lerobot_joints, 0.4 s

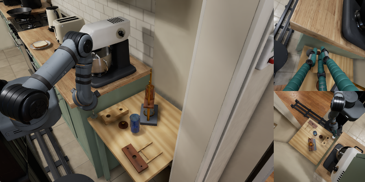R joints 85 -123 68 130 -8 -67 96, 323 176 120, 20 62 -76, 22 72 66, 16. Torso joints 882. Base. Camera 184 -699 890, 35 70 -62, 89 -46 -1
{"j1.pos": 84.8, "j2.pos": -122.9, "j3.pos": 67.9, "j4.pos": 130.4, "j5.pos": -7.7, "j6.pos": -66.8, "j7.pos": 95.6, "grip.pos": 13, "t1.pos": 881.9, "forward.pos": 0.0, "left.pos": 0.0, "turn_left.pos": 0.0}

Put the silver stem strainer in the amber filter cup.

{"j1.pos": 84.9, "j2.pos": -124.5, "j3.pos": 51.2, "j4.pos": 138.3, "j5.pos": -1.0, "j6.pos": -58.4, "j7.pos": 101.7, "grip.pos": 7, "t1.pos": 881.9, "forward.pos": 0.0, "left.pos": 0.2, "turn_left.pos": 0.0}
